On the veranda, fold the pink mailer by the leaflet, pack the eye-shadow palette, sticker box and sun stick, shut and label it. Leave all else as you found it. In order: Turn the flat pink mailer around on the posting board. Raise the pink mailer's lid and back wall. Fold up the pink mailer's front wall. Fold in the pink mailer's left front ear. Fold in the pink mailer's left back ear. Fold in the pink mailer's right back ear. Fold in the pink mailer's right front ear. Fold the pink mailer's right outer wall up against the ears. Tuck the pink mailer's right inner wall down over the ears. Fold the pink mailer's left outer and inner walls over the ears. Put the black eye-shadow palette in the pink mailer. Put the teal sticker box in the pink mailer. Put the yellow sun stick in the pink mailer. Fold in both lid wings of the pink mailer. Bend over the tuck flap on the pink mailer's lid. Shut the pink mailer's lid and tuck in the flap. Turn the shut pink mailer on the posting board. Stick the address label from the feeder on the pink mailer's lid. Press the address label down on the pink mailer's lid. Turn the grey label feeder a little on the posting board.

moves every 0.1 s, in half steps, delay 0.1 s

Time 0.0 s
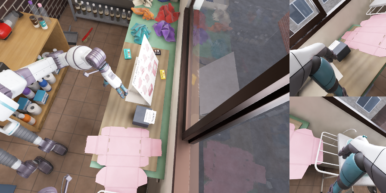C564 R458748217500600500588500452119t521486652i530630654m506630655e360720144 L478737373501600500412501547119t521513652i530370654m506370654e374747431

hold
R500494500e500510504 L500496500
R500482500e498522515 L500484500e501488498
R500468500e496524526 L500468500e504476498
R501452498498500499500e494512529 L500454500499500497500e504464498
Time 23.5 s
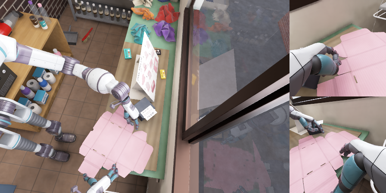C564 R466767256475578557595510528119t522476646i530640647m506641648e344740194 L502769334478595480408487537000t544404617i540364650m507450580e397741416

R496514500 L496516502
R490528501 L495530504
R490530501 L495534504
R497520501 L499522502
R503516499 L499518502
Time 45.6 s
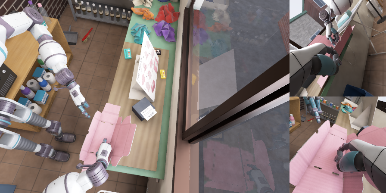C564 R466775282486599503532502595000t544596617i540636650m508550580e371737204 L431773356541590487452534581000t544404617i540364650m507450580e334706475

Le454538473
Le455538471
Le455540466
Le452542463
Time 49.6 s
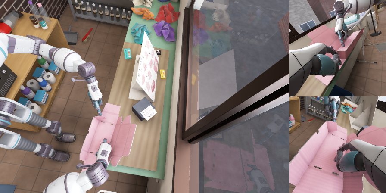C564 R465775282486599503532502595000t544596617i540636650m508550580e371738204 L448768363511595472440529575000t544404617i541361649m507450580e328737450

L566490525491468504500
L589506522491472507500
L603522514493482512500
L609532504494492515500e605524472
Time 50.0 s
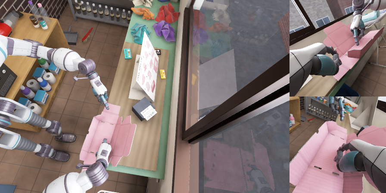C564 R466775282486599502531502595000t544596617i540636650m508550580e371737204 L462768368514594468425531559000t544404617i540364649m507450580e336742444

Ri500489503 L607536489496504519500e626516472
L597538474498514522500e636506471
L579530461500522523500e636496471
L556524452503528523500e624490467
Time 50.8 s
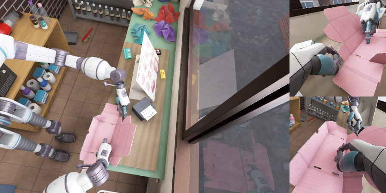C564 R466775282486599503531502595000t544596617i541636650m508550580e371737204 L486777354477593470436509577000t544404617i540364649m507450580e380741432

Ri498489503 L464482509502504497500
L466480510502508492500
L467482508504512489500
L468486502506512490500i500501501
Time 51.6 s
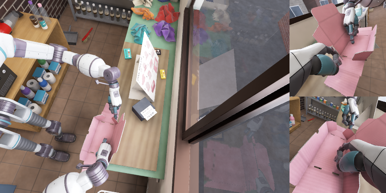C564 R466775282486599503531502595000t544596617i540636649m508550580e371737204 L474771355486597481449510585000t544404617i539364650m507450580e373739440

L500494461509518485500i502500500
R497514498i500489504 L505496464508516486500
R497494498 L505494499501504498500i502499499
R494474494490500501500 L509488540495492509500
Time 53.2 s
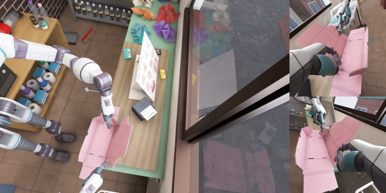C564 R461764247494594532576483563000t544596617i540636650m508550580e338734186 L467762334498600498461501592000t544404617i540364650m507450580e384740431

R515538495503530518500 L480524444529518506500
R514540508501526517500 L484526456528516507500
R508528510501516510500 L491518476519510504500
R504510505 L498506492
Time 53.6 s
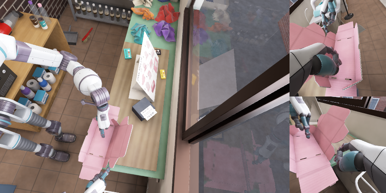C564 R463771246489592537587491548000t544596617i540636650m508550580e338736188 L463766325495598517471482594000t544404617i540364650m507450580e393740423

hold
R499500502498500499500 L497500501
hold
hold
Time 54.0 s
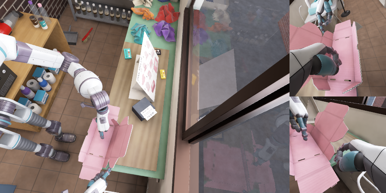C564 R464772247489592537589492546000t544596617i540636650m508550580e338737189 L463767324495598520473479594000t544404617i540364650m507450580e395740421

hold
R498500499
R499498502501506503500 L498506496
R500498504502516504500 L496518486
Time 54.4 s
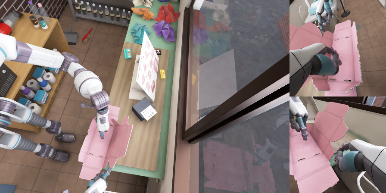C564 R464772246489592537589492545000t544596617i540636650m508550580e338737189 L463767324495598520473480594000t544404617i540364650m507450580e394740421

R501506510501518503500 L496526484
R504518516 L497526489
R501528517500498500500 L498522496
R495532513499486497500 L500522500
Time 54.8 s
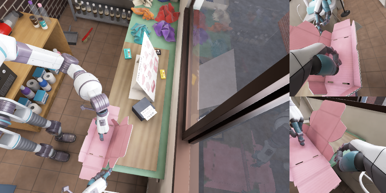C564 R465774249491592538593494537000t544596617i540636650m508550580e337739191 L462771321495598520473479594000t544404617i540364650m507450580e393742420

R483522509499482497500 L500520500
R473504507 L500520500
R467488504498494496500
R467480501494494494500
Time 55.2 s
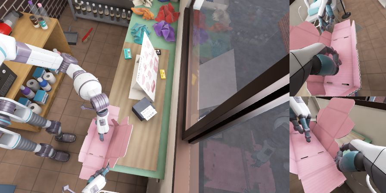C564 R461777251489592537589493545000t544596617i540636650m508550580e336738191 L462772321495599516473483595000t544404617i540365650m507450580e392742420

R467482504492490493500 Li500498499
R468484507491488492500e479492488
R473488514491486492500i501499500 Li500497499
R479488520489484491500 Li500497499
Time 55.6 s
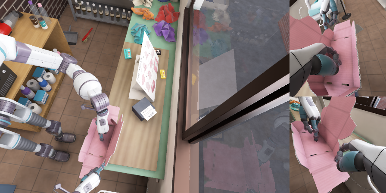C564 R453773252492595530585491552000t544596617i539637650m508550580e329736187 L462772321495599515473484595000t544404617i540366650m507450580e391742421

R489486526487484490500
R500488532486482489500 L500514500i500497499
R509492536486482489500i502500500 Li500496499
R517494538487482490500
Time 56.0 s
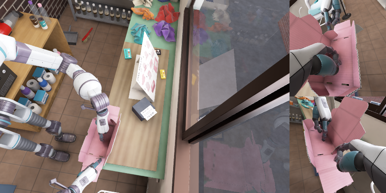C564 R451771257496598520578491562000t544596617i539635650m508550580e332736187 L462772321495599516473484595000t544404617i540365650m507450580e391742421

R514494515
R500490477503502502500 Li501496498
R491486444512512507500
R499482432514514508500i500502499 L499514497511500502500
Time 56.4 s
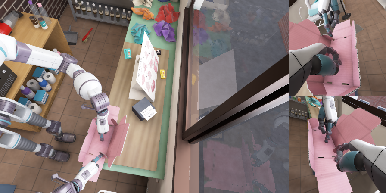C564 R453769259498599516574491566000t544596617i541635650m508550580e334735186 L463772322495599515473484595000t544404617i540364650m507450580e391742421

R491482444516510500500i500501500
R467484462522502487500i499500500e420488485
R438490482522500478500e387480482
R420498497520502474500e374476486
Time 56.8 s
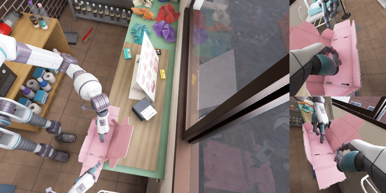C564 R448765248502595530578479559000t544596617i540636650m508550580e318730181 L463773321495599516473483595000t544404617i541359647m507450580e392742421

R413504509519504476500e371480503
R409516520514508480500e366494526
R409518528510514483500 Li500504502
R406532537505518484500 Li500505502
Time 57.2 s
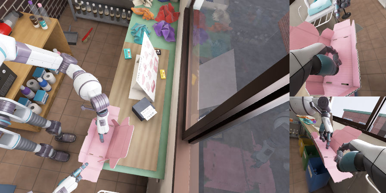C564 R431766251519590540576461553000t544596617i540636650m508550580e291727185 L463773321495599517473483595000t544404617i541358647m507450580e392742420

R406538544499524486500
R419546547494530487500e361522617 Li500507503
R441550544488532488500e380538648
R470552538482532492500e414548658 Li500507503
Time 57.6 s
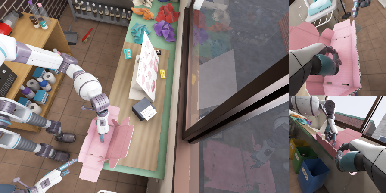C564 R414774259535588533580454539000t544596617i540636650m508550580e264731207 L463773321495599516473483595000t544404617i540359647m507450580e392742420

R496548530480532495500e446552658 Li500509504
R516534516483526497500e478550636 Li499510504
R531510502e509540575 Li499511504
R540488491496500502500e539528505 Li499512504
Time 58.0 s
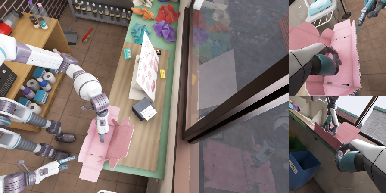C564 R414782263543589515585454528000t544596617i540636650m508550580e258741233 L463773321495599516472483595000t544404617i540360648m507450580e392742420

R544482484499492509500 Li499513505
R547478484502486513500
R548480486502482515500 Li499512504
R548480494502480520500i500502500
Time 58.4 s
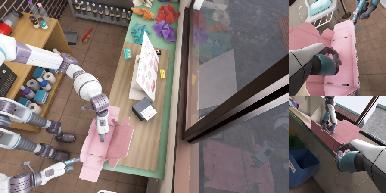C564 R421779261538591517585458532000t544596617i540635650m508550580e268744225 L463772321496599516472483595000t544404617i540363650m507450580e392742420

R547480502499478521500
R544478512498478520500
R539480521498478520500i500503498
R530482527495480520500i500503498e599508466
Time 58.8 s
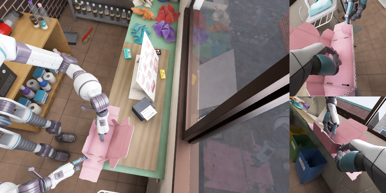C564 R431774262521595521584471547000t544596617i540634651m508550580e293745206 L463772321496599516472484595000t544404617i540366650m507450580e392742420

R523486532492478518500i500504498e593508476
R509488512494488510500 Li500507502
R490492478502504497500
R469492454508516486500
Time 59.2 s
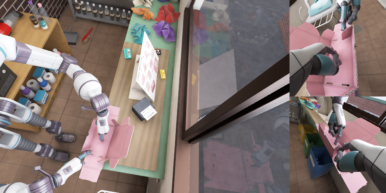C564 R434772265510598519581481556000t544596617i540637649m508550580e302745202 L463772321495599516473484595000t544404617i540365650m507450580e392742420

R456490448509520485500 Li499506502
R452498463510516483500i500499500
R455518482516512481500i500499501
R453540500520512482500i500499501e397478541
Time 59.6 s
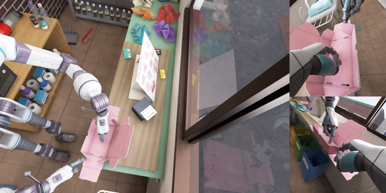C564 R425770257523594524584468545000t544596617i540637649m508550580e281739204 L463772321496599516472484595000t544404617i540365650m507450580e392742420

R452554514520518486500e401488562 Li500506502
R454558524518524492500e410498582
R457554530515528498500e420508604 Li500505502
R465546532511530502500e429516628
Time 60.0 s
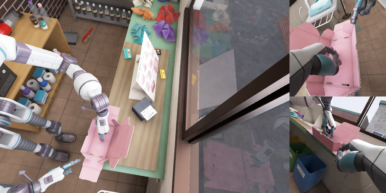C564 R416780260535588533585456528000t544596617i540637650m508550580e263738220 L463772321495599516472484595000t544404617i540365650m507450580e392742420

R472536532509530505500e442520645
R482520522506524506500
Li500505502
R500502500499504502500
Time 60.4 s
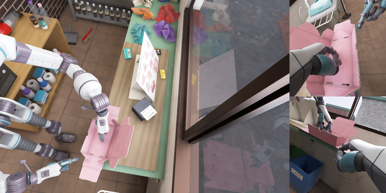C564 R411787266538587531590457508000t544596617i540637650m508550580e255741243 L463772321495599516472484595000t544404617i540364650m507450580e392742420

hold
hold
hold
Rt500498502i499499500
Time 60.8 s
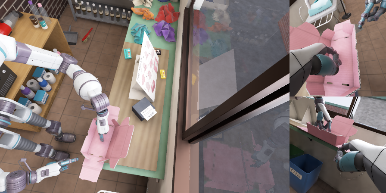C564 R411787266538587530590458508000t544596617i540637650m508550580e255741244 L463772321495599516473484595000t544404617i540365650m507450580e392742420

Rt499481518i495498501m500501502
Rt491443537i489496502m500502506 Li500504501
Rt485412534i486495503m501502509
Rt484421516i489495502
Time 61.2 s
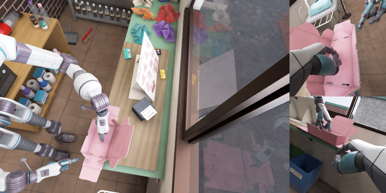C564 R411787266538587530590458508013t540559648i531634651m508551584e255741244 L463772321495599516473484595000t544404617i540365650m507450580e392742420

Rt485444497i493496501m500502506
Rm500503504
Rm500502503
hold
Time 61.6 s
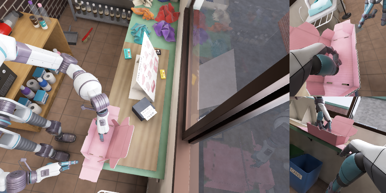C564 R411787266538587530590458508080t523491653i522629653m508553592e255741244 L463772321495599516473483595000t544404617i540364650m507450580e392742420

hold
hold
hold
Li501504501
hold
hold
Li500504502
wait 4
Li500503501
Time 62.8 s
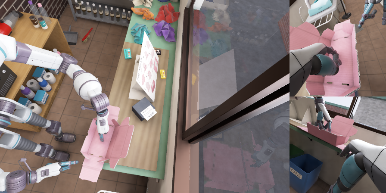C564 R411787266538587530590458508085t521486652i522629653m509554593e255741244 L463772321495599516473483595000t544404617i540364650m507450580e392742421

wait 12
R507506500500498512500
R515510498500498523500
R526514492500498519500
R525522489500500507500
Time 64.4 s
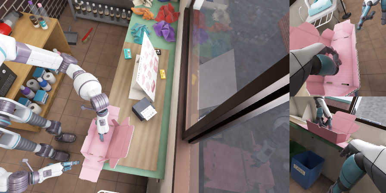C564 R413788265529591531594467509085t521486652i522629653m509554593e261746246 L463772321495599516473483595000t544404617i540364650m507450580e392742420

R521526492499500490500
R519522495499502478500
R529512494500502481500e510502483
R544500489e531516491
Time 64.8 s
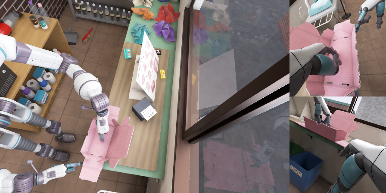C564 R418793263538588530590458509085t521486652i522629653m509554593e262746242 L463772321496599516473483595000t544404617i540364650m507450580e392742421

R540480487501496498500e535516481
R523466485500492500500
R509456489498490499500i500501500
R506448497496490495500
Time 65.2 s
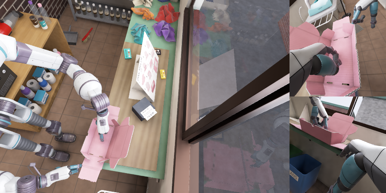C564 R424787261537587532590457513084t521486652i522628653m509554593e268748236 L463772321495599516473483595000t544404617i540364650m507450580e392742421

R508444510492488490500
R511450521489486491500i500502499
R515456525483480493500
R518464525479474492500e540500447
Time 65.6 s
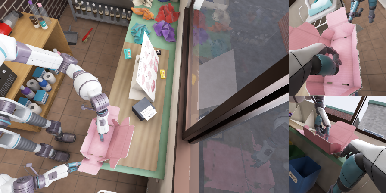C564 R426776264539588528585454525083t521487652i521626654m509554593e271747229 L463772321495599516473483595000t544404617i540364650m507450580e392742420

R522474522478470494500i501505498e554498432
R521482519480470495500i501507498e559494428
R515490514488478497500i502508497e542494448
R506498506497492501500i502509497e516498481
